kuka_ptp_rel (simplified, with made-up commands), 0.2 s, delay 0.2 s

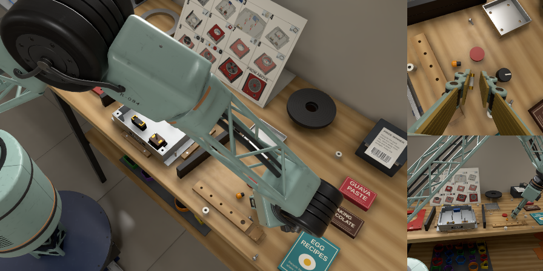R joints 113 47 89 26 59 45, -166 -785 38, 42 4 -90, 10 -100 0, 22. Torso joints 75. Base. Camera -534 -585 947, 54 -6 -84, -12 -99 0

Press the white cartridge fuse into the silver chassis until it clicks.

PTP_REL {A1 -0.01, A2 -0.35, A3 -0.06, A4 -0.10, A5 0.38, A6 0.22}
